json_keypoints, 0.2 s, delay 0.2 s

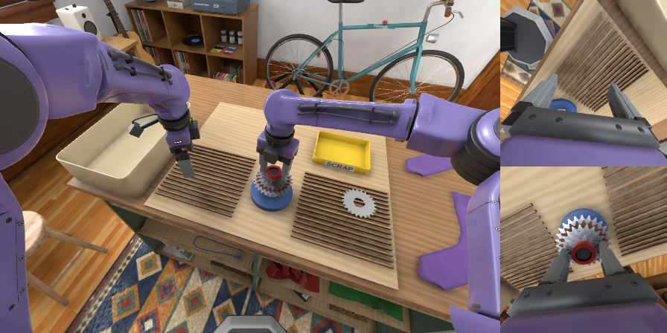R 518 -69 949, 0 0 -100, -51 -86 0, 56. L 528 169 989, 0 0 -100, 98 20 0, 94. Base. Head 0 50. Camera 127 1 1431, 64 0 -76, 0 -100 0
{"right": {"points": [517.6, -69.0, 1069.1, 537.0, -36.5, 949.1, 498.7, -101.8, 949.1]}, "left": {"points": [527.8, 169.4, 1108.6, 584.0, 180.5, 988.8, 472.3, 158.0, 988.5]}, "base": [0.0, 0.0, 0.000], "head": [-0.002, 0.871]}

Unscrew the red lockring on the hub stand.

{"right": {"points": [517.8, -69.0, 1069.3, 555.7, -68.1, 949.3, 480.0, -70.2, 949.3]}, "left": {"points": [527.8, 169.3, 1108.8, 584.0, 180.5, 988.9, 472.2, 158.0, 988.7]}, "base": [0.1, 0.0, 0.000]}
